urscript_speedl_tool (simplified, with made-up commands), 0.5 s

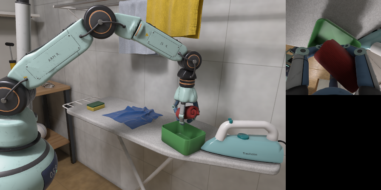R 174 342 775, -1 100 1, 58 2 -81, 30, tips 0 -28 145, 18 10 143, -17 10 144. Camera 1329, 0 29 96, 100 -1 0

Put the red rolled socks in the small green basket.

speedl(in_tool([-0.007, 0.002, 0.012, -0.01, 0.00, 0.01]), a=5)
rq_move(228)
set_thumb([0.000, 0.000, 0.000])
set_index([0.000, 0.000, 0.000])
set_middle([0.000, 0.000, 0.000])
